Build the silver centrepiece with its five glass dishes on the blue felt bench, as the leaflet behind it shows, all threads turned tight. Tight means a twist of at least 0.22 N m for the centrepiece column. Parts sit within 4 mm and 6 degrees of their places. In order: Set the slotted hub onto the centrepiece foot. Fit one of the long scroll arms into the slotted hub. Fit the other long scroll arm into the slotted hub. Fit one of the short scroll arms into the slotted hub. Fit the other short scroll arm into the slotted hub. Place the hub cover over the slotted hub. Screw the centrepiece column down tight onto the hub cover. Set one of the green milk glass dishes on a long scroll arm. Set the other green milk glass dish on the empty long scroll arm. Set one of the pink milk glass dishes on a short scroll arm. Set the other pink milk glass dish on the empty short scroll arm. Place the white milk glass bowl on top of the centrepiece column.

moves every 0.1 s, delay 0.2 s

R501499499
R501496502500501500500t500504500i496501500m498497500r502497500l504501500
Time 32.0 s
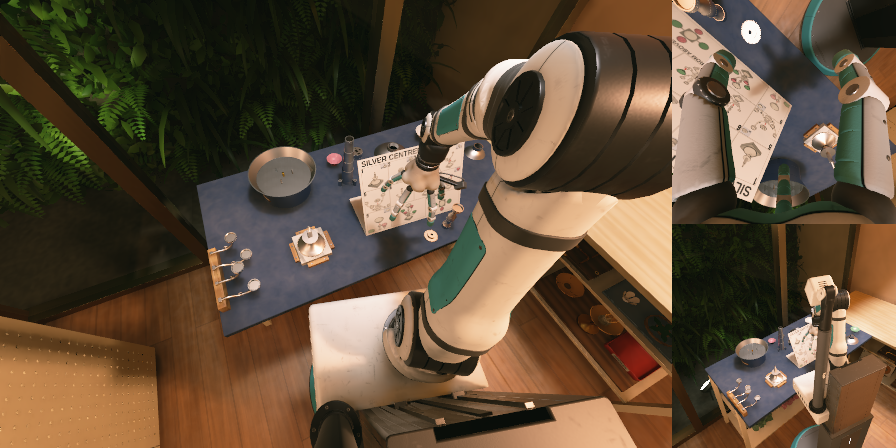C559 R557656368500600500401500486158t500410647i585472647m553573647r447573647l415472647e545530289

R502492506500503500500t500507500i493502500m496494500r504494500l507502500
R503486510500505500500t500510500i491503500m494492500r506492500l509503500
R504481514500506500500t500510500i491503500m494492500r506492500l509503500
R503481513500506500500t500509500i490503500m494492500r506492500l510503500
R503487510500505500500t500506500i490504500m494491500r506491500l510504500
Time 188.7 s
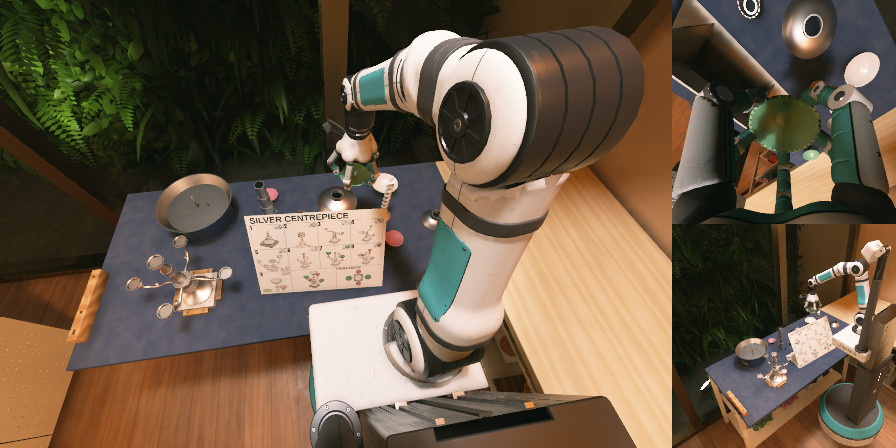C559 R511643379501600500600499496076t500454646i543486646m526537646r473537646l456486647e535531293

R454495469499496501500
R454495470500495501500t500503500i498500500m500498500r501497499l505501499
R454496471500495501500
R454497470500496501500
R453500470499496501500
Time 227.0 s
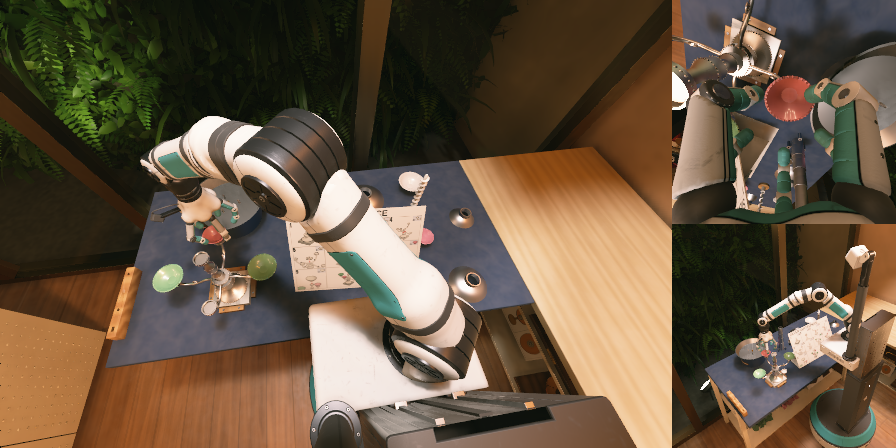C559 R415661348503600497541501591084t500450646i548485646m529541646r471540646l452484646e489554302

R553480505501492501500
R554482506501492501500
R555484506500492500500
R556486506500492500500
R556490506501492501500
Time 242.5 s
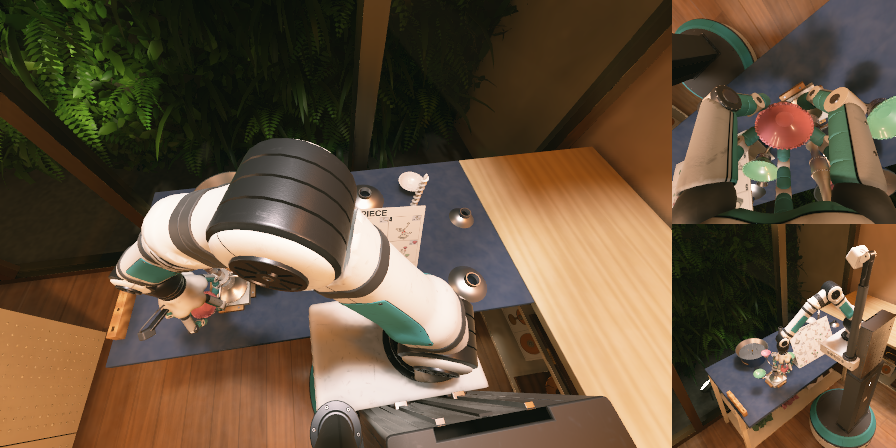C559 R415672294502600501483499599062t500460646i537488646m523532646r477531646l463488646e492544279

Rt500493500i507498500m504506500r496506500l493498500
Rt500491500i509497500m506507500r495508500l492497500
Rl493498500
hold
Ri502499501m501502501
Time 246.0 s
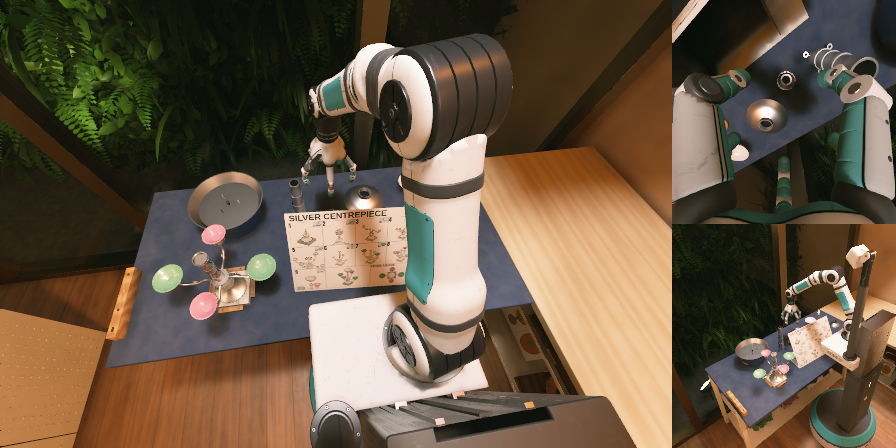C559 R496656392500600499489501599124t500430647i566478647m541557647r459557647l434478647e526539310

R542524526
R543524526500501500500
R543524525
R544524524
R544524522501501499500
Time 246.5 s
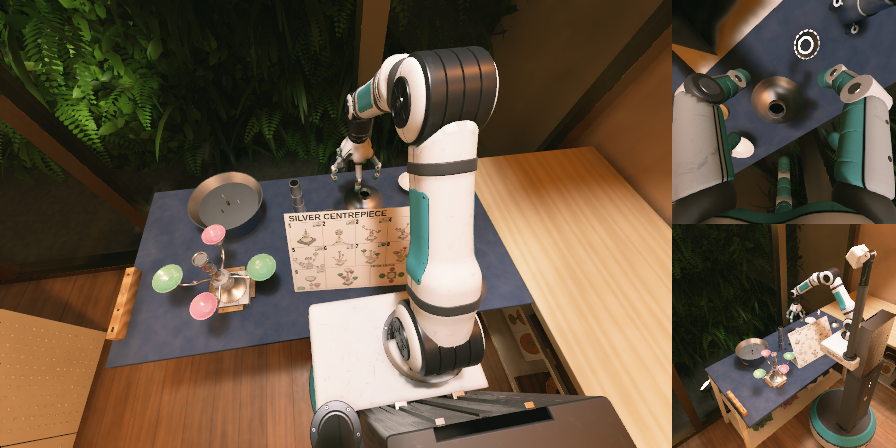C559 R518669407499600499491501600124t500430647i566478647m541557647r459557647l434478647e532547323

R545523522
R545523522
R545524521501501500500
R545524519
R546524519
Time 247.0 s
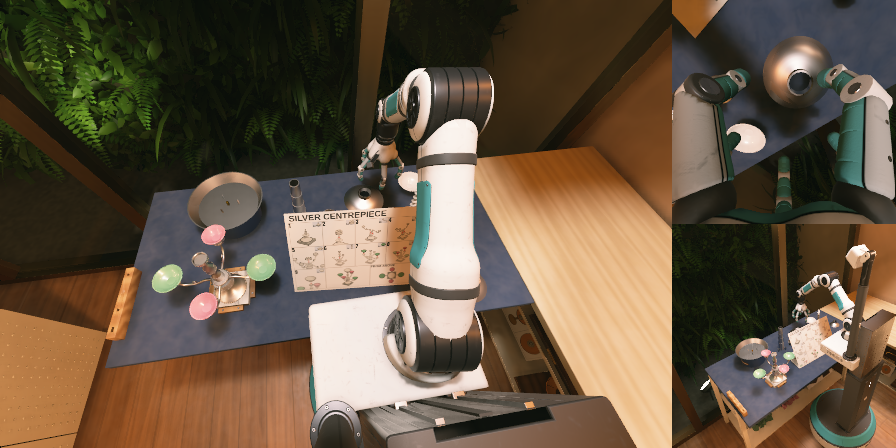C559 R542683419500600499491501600124t500430647i566478647m541557647r459557647l434478647e541559336

R546524518
R546524517
R546524516501501500500
R542525515
R537524512500501499500
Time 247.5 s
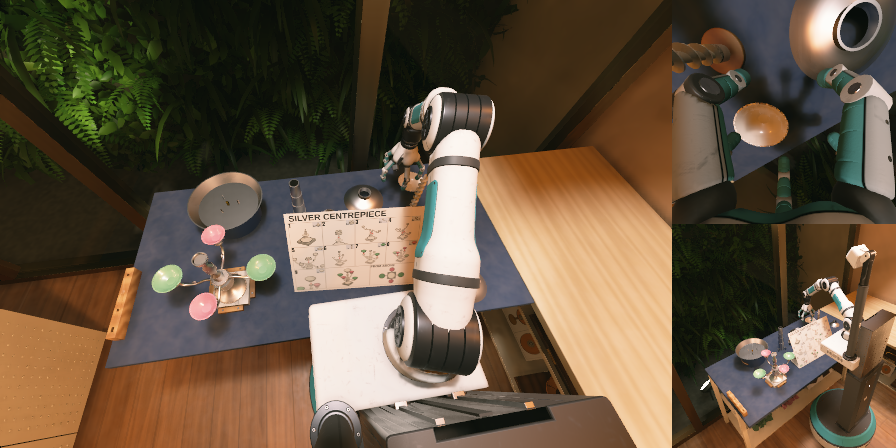C559 R566696430499600499492501600124t500430647i566478647m541557647r459557647l434478647e553574345

R526519508
R515513504
R506505501
hold
R500498500501500500500
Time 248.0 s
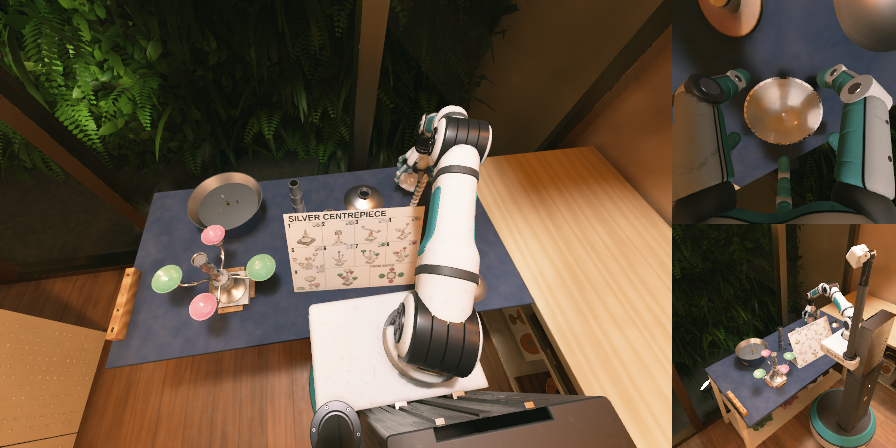C559 R580707435500600499493501600124t500430647i566478647m541557647r459557647l434478647e561590350

hold
R500500499
R499504499
R499508499501500500500
R499508500
R500507499
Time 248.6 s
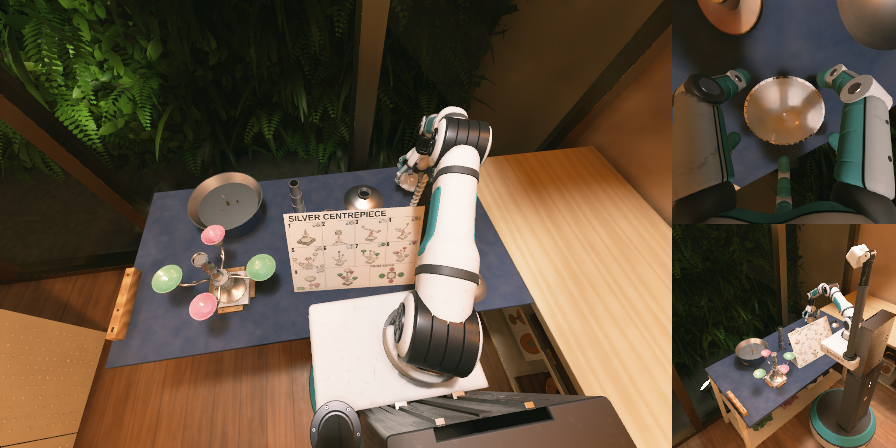C559 R580708435500600500493500600124t500430647i566478647m541557647r459557647l434478647e561591351

R500508499
R500508499
R500504499
hold
Rt500502500i499501500m500499500r500499500l501500500
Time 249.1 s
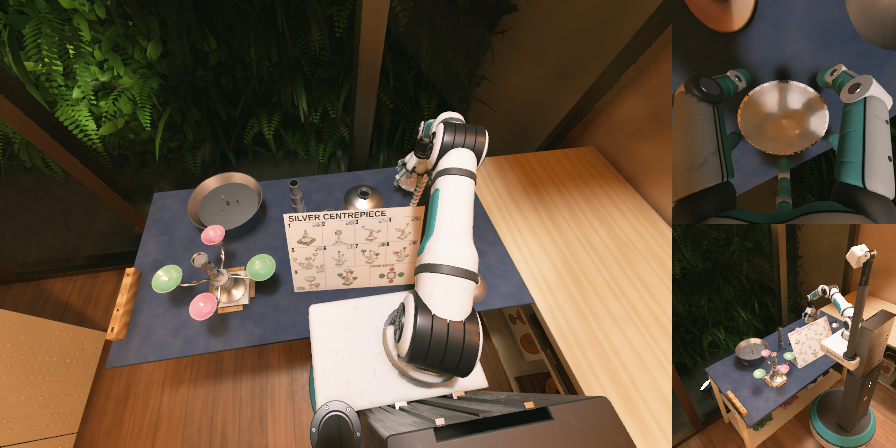C559 R580712435500600500493500600124t500430647i566478647m541557647r459557647l434478647e561594351

Rt500506500i496502500m498497500r502497500l504501500
Rt500509500i493503500m495494500r505494500l507503500
Rt500510500i490503500m494492500r506492500l510503500
Rt500508500i490503500m493491500r507491500l510504500
Rt500505500i496501500m498496500r502497500l504501500
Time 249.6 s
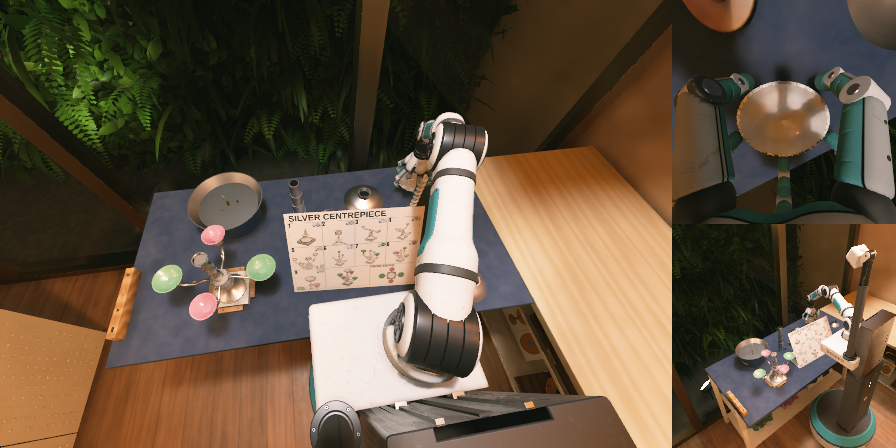C559 R580713435500600500493500600113t500437647i562480647m538553647r462553647l438480647e561594352

Rt500492500i496501500m497496500r503496500l504501500
Rt500495500
Rt500500499i492503499m495493499r505493499l508503499
Rt500504500i492503499l508503499
hold
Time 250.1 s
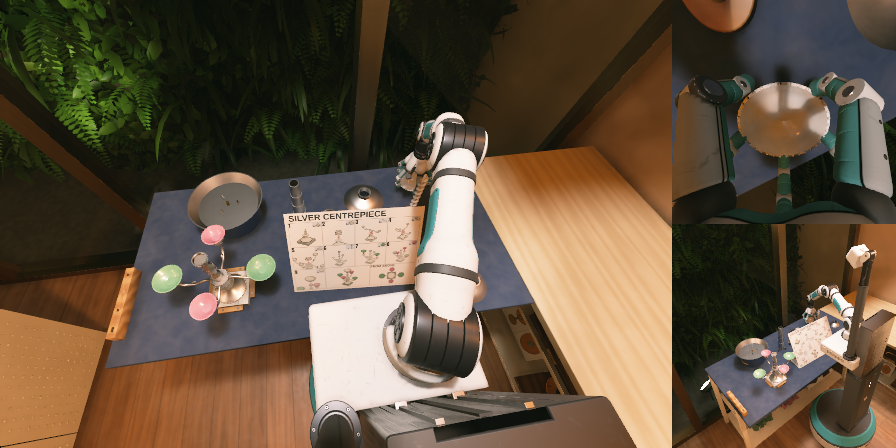C559 R580713435500600500493500600103t500436647i555482647m534546647r466546647l445482647e561594351

hold
hold
R500495499
R500492499
R500487499
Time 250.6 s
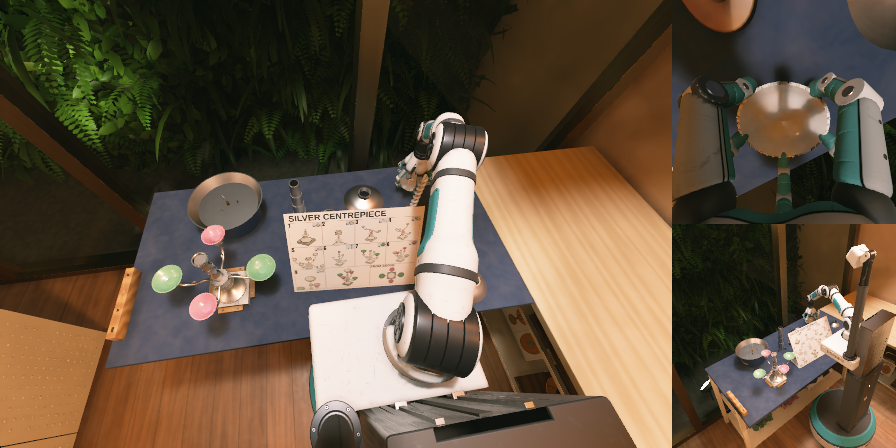C559 R580713435500600500493500600098t500439647i554482647m533545646r467545646l446482647e561594351

R500483499
R500476499
R500475499
R500482499
hold
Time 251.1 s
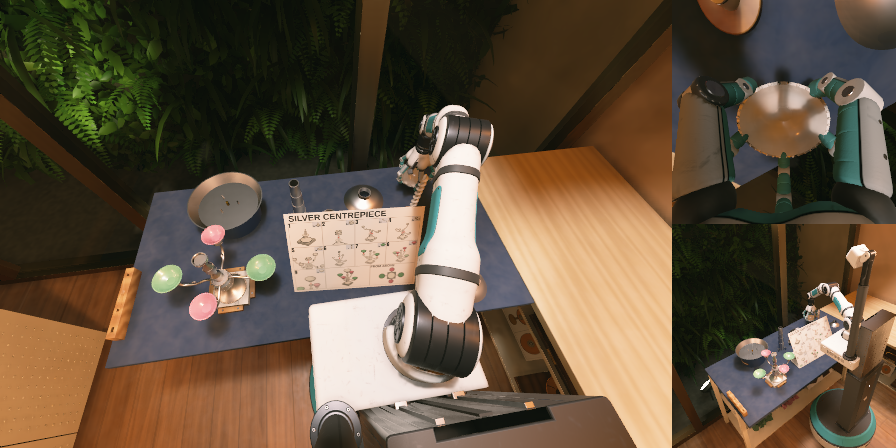C559 R580704435500600501493499600098t500439647i554482647m533545646r467544646l446482647e561589350

hold
hold
hold
R499498499
hold
R498497499
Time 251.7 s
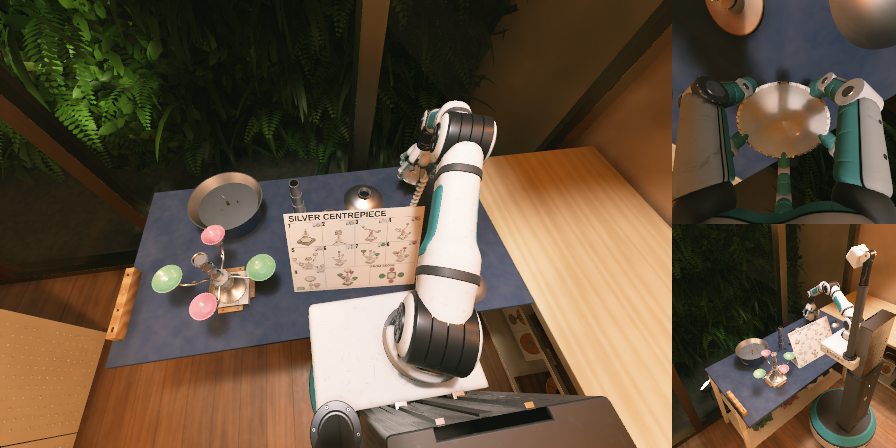C559 R580702435500600500493500600098t500439647i554482647m533544646r468544646l446482647e561586349

hold
hold
R500499498
hold
R497497498
R489493495
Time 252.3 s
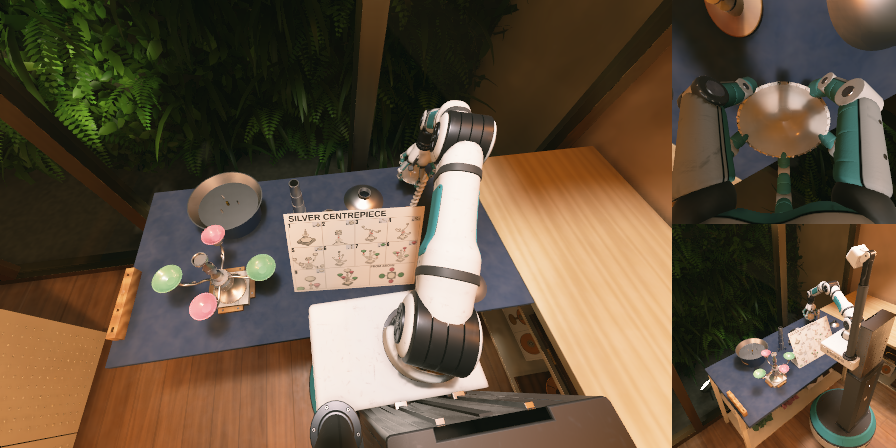C559 R580702435500600500493500600098t500439647i554482647m533544646r468544646l446482647e561586349

R477487490
R465480484
R456477480
R453475479
R453475478499500500500
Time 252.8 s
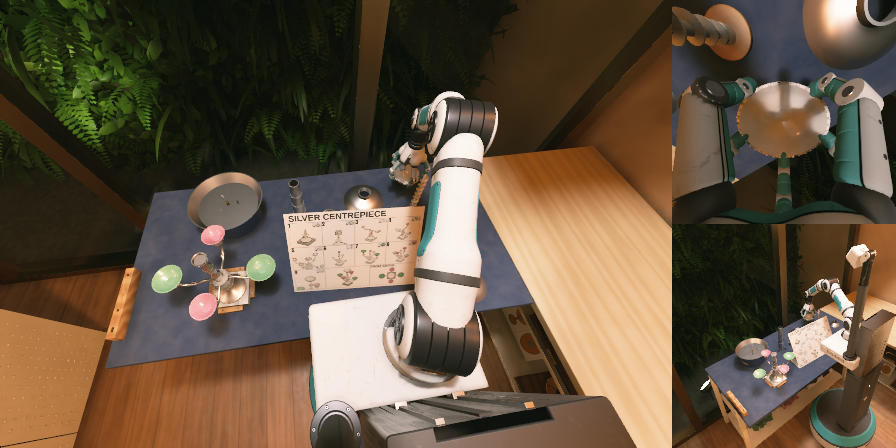C559 R568696430500600501493499600098t500439647i554482647m533544646r468544646l446482647e556578347

R454475478
R454476477
R454476477
R455475477
R455475476
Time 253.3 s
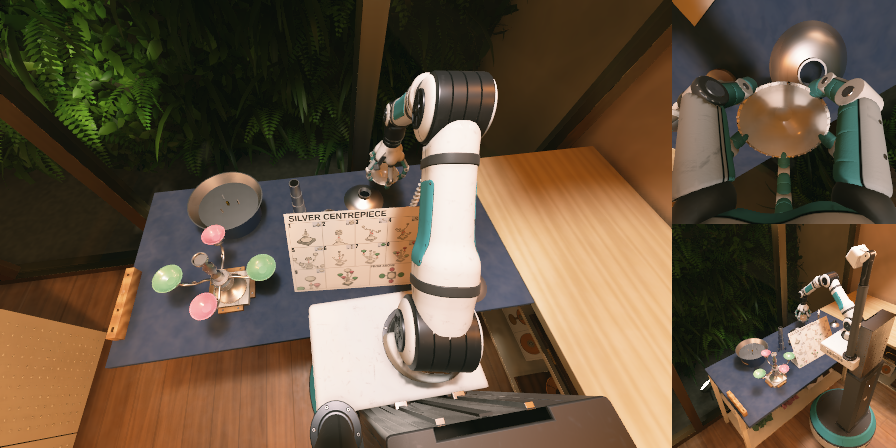C559 R543684418500600500493500600098t500439647i554482647m533544646r468544646l446482647e544561337

R456475475
R456476475
R456476475
R457476474
R457475473
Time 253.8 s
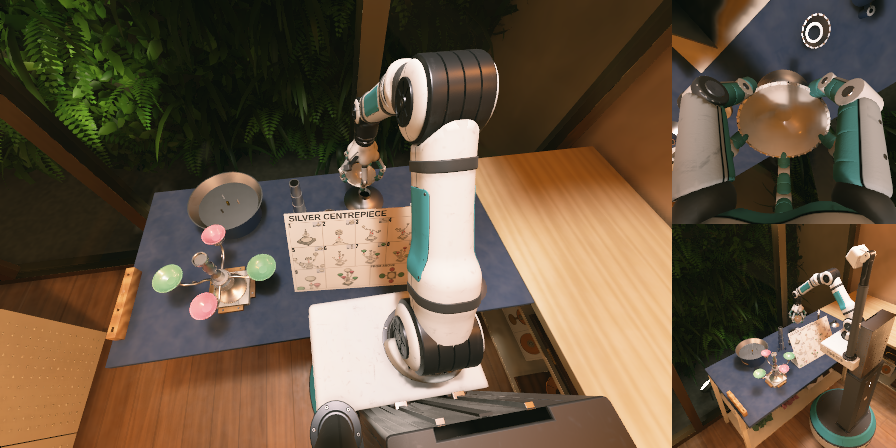C559 R519671406500600500494500600098t500439647i554482647m533544646r468544646l446482647e534549326

R457475473
R458476472
R459476472
R458476471
R458476471
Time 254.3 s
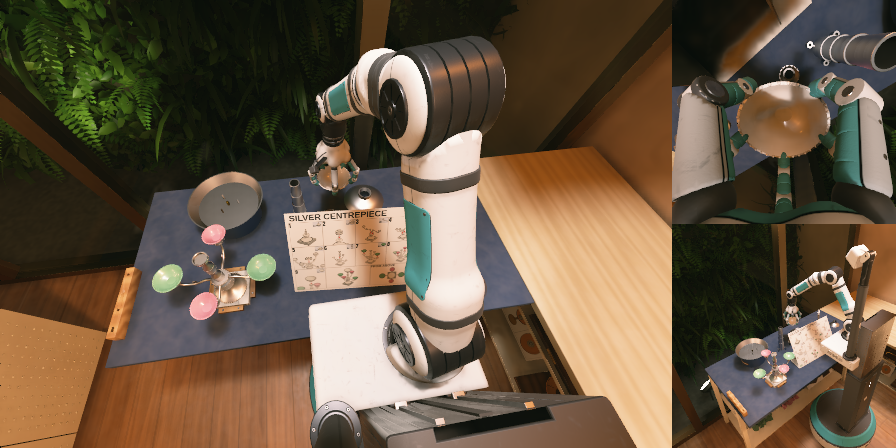C559 R496659392500600500494500600098t500439647i554482647m533544646r468544646l446482647e527541313

R458478470
R459479469
R459480469
R459481468
R458483467
